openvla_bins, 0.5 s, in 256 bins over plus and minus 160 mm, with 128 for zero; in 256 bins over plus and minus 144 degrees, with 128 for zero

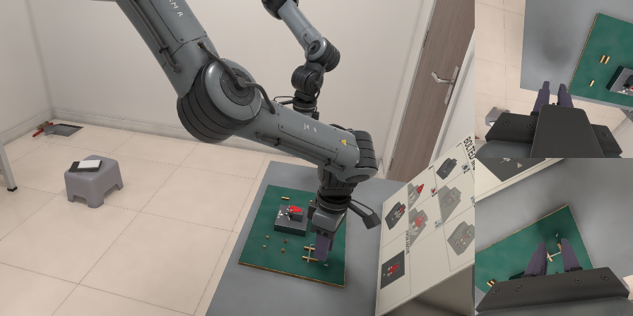R 197 208 829, -3 87 49, -53 40 -75, 30. L 188 -35 1111, -3 87 49, -22 47 -85, 20. Base. Camera 629, 3 -87 -49

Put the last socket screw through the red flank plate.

134 135 120 128 138 134 80 128 128 128 128 128 128 53 128 128 128
